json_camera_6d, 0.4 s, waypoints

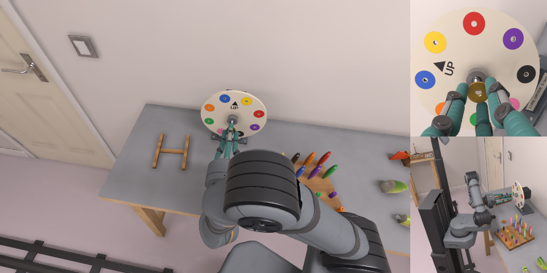R 82 -13 647, 18 -74 64, 87 42 25, 27. Base. Camera 669, 0 -61 -79
{"arm": {"position": [0.082, -0.013, 0.647], "rotation": [0.460, -0.517, -0.722, 0.871, 0.423, 0.251], "gripper": 0.027}, "base": [0.000, 0.000, 0.000]}

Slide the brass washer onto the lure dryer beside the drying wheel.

{"arm": {"position": [0.086, -0.024, 0.652], "rotation": [0.423, -0.490, -0.763, 0.889, 0.389, 0.243], "gripper": 0.000}, "base": [0.000, 0.000, 0.000]}
